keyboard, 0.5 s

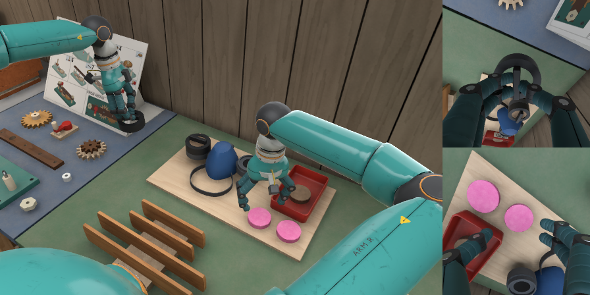R 111 610 535, 1 100 1, -100 1 -10, 67, tips 0 -43 145, 12 42 147, -12 41 147. L -244 539 783, 18 98 -1, 20 -3 98, 3, tips 0 10 144, 12 -10 146, -12 -9 146. Base. Camera 691, 1 64 77, 100 -2 0

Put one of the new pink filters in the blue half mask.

R> a4 f11 s2 e1 L> x3 index 0 0 -1
